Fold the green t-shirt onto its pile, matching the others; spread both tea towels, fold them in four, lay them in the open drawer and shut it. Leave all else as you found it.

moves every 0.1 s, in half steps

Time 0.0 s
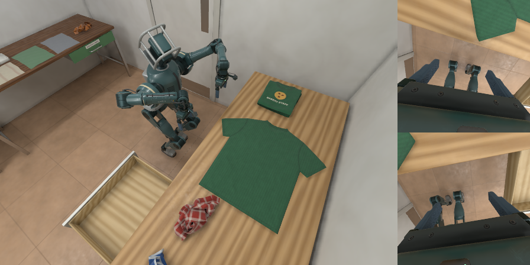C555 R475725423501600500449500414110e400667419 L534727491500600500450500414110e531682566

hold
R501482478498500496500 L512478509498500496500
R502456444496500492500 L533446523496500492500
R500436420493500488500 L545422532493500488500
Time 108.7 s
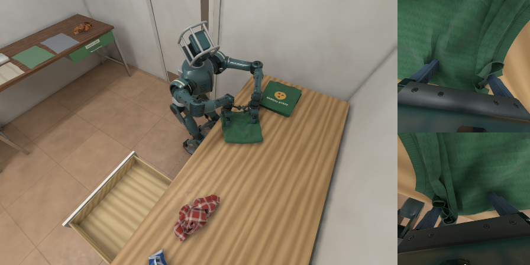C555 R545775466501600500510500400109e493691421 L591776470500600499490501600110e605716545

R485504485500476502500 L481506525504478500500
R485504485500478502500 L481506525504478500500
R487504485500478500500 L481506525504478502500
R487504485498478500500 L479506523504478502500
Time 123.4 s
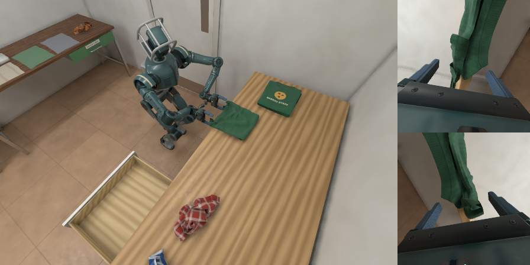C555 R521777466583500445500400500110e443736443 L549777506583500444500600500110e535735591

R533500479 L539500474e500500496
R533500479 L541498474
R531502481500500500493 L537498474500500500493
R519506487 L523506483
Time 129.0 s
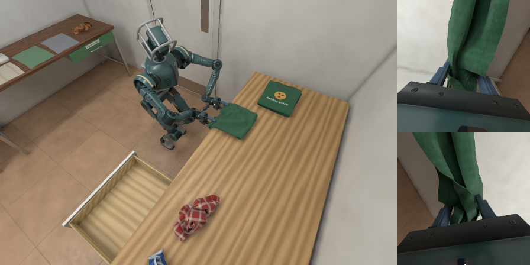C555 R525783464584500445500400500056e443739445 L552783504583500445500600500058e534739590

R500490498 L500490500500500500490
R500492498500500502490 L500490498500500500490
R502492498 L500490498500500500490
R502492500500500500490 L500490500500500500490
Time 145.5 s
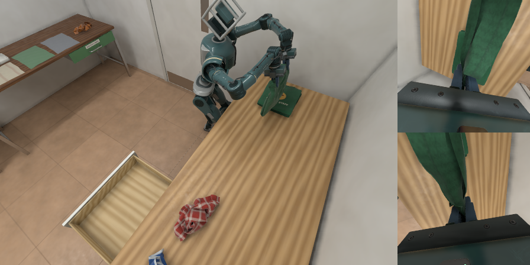C555 R616696468528594481579466449009e546667431 L643696508530593480422535551009e618656593

R447500472500510502500 L458500464500510500500 B511503523
R447500472500510500500 L458500464500510502500 B511504523
R449500474500510500500 L460500466500508500500e487492473 B511503522
R453500476500508502500 L465500470500508500500 B510503520
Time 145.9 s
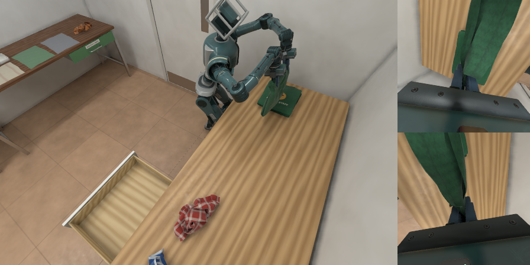C555 R616696468529594481579465449009e550671429 L643696509530593481422535551009e619656593

R455500476500508502500 L467500469502508500500 B509502519
R457498476500508502500 L467500471500508502500 B508503518
R461498480500506500500 L469498473500506500500 B508502517
R465500482500506500500 L473500477500506500500 B508502515
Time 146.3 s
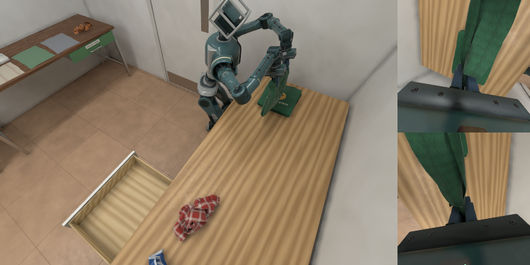C555 R616696468529594481579465449009e553674428 L643696509530594481422535551009e619655593

R467500483500506500500 L477500479500506500500 B507502514
R471500485502506502500 L479500481 B506502512
R475500489500504502500 L481500485500504502500 B505501510
R481500489 L485498487 B504501509
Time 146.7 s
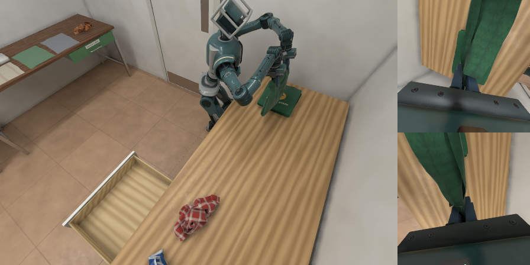C555 R616696468528594481579466449009e556676427 L643696509529594481422535551009e619655594

R486500491500502500500 L489500488500504500500 B503501507
R490500494 L492500492 B502501505
R492500498 L494500496
R496500498
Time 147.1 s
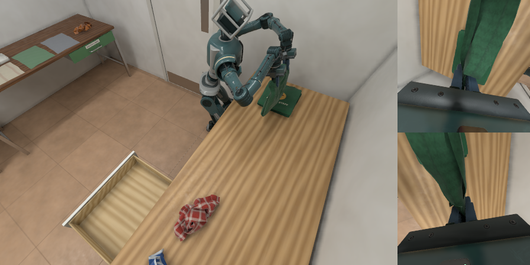C555 R616696468529594481579466449009e556677427 L643696509529594480422535551009e619655594

hold
hold
hold
L500500500
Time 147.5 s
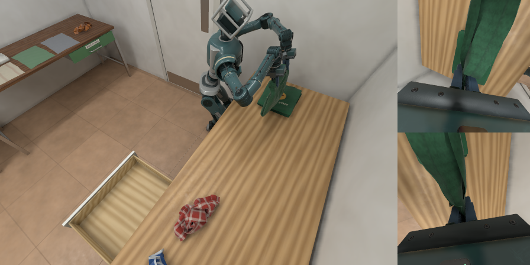C555 R616696468529594481579466449009e556677427 L643696509530594480422535551009e619655594

hold
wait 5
R502500500 L498500500500498500500
R510500496502492504500 L496500504502490504500
R518502493504482508500 L492500506504484508500
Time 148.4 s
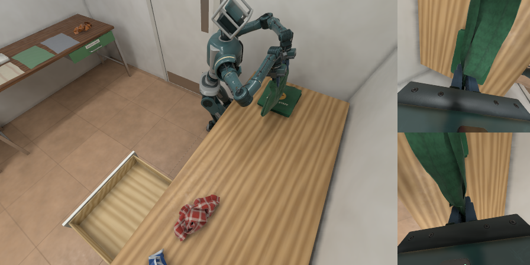C555 R618696468528595483581467452009e556677427 L643696509529594483419534548009e619655593

R522502491504478508500 L488502509504478510500
R524502491504478508500 L488502509504478508500
R524500491504478508500 L488502511504476508500
R524502491504478508500 L488500509504476510500
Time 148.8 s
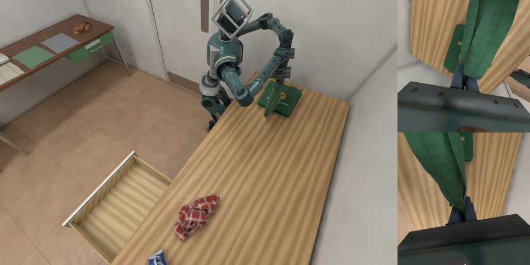C555 R622697466525596490590474465009e558678428 L640697511526596490411528535009e618655591

R524502493502476508500 L486500507504476510500
R526502495502476508500 L486500505502476510500
R526500497502476508500 L486502505502476508500
R526500495502476508500 L486502505502476508500
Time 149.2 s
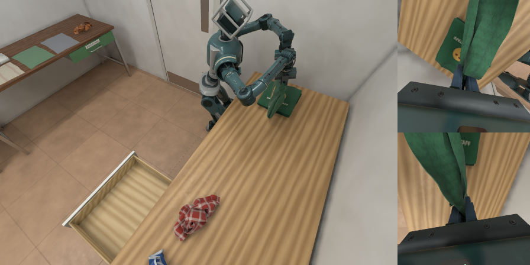C555 R628697465520598496596479480009e561677428 L638697512521598496404521520009e617655588

R526500495500474510500 L484502505502476510500
R526502497500474510500 L486500503500476510500
R526502499500476508500 L488500503500476508500e494494492
R526502499500476508500 L486502501500476508500
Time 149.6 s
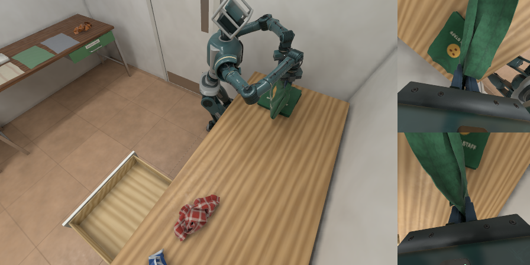C555 R633697464515599500599485497009e566676430 L635697512515599500401515503009e616654587

R526500501498474508500 L484500499498476510500
R526500501498474508500 L486502499498476510500
R526500503498476508500 L486502499500474510500
R526502501500476508500 L484502499500474508500
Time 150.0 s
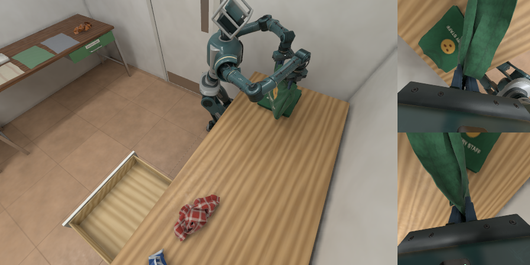C555 R638698464509600501599491513009e572674432 L632698512509600501401509487009e615655585

R526502503498476508500e529488515 L486500497498476508500
R526500505498476508500e529484517 L488500495496476508500
R526500507496476508500 L488500495496476510500
R524502507496474508500 L486502493496476510500
